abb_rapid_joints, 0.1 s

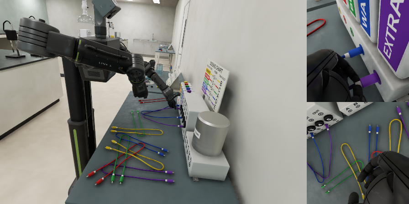R joints 26 110 -33 129 139 -57 73, 328 -253 364, -24 92 -32, 43 -19 -88, 11, tips 14 23 91, 15 56 92, 5 37 62, -8 34 55, -18 33 50. L joints 55 33 -89 77 28 -76 162, 583 236 34, 46 -19 -86, -1 -98 21, 0, tips 13 -33 88, 16 -44 92, 6 -38 53, -9 -36 47, -18 -35 43. Torso joints 872. Base. Camera 405 -978 628, -1 91 -41, 99 6 9
T_ROB_R: MoveAbsJ [26.3,110.3,-33.4,129.0,138.9,-57.3,73.4], vmax, fine, tool0;
T_ROB_R: g_MoveTo 10.8;
T_ROB_R: Set_thumb [14.5,23.1,90.5];
T_ROB_R: Set_index [14.6,56.2,91.6];
T_ROB_R: Set_middle [5.1,36.7,62.4];
T_ROB_R: Set_ring [-8.2,33.7,55.4];
T_ROB_R: Set_little [-18.1,33.3,49.8];
T_ROB_L: MoveAbsJ [55.3,33.4,-88.6,77.3,28.1,-75.7,162.1], vmax, fine, tool0;
T_ROB_L: g_MoveTo 0.0;
T_ROB_L: Set_thumb [13.1,-33.0,88.4];
T_ROB_L: Set_index [15.8,-43.8,92.3];
T_ROB_L: Set_middle [5.7,-37.5,52.9];
T_ROB_L: Set_ring [-8.5,-36.0,46.7];
T_ROB_L: Set_little [-18.3,-35.2,42.8];
Set_torso [872.0];
Set_base [0.0,0.0,0.0];

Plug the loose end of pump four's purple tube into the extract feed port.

T_ROB_R: MoveAbsJ [26.4,110.3,-33.3,128.9,139.0,-57.5,73.4], vmax, fine, tool0;
T_ROB_R: Set_thumb [14.9,22.7,90.4];
T_ROB_R: Set_index [14.6,55.4,91.9];
T_ROB_R: Set_middle [4.6,36.9,62.2];
T_ROB_R: Set_ring [-8.8,33.8,55.3];
T_ROB_R: Set_little [-17.8,33.3,50.6];
T_ROB_L: MoveAbsJ [48.7,32.9,-77.8,77.5,22.1,-78.2,156.7], vmax, fine, tool0;
T_ROB_L: g_MoveTo 0.2;
T_ROB_L: Set_thumb [16.0,-41.6,84.5];
T_ROB_L: Set_index [18.8,-31.7,83.8];
T_ROB_L: Set_middle [5.6,-37.1,53.5];
T_ROB_L: Set_ring [-9.0,-35.5,47.0];
T_ROB_L: Set_little [-17.9,-34.4,43.0];
Set_base [0.1,0.0,0.0];
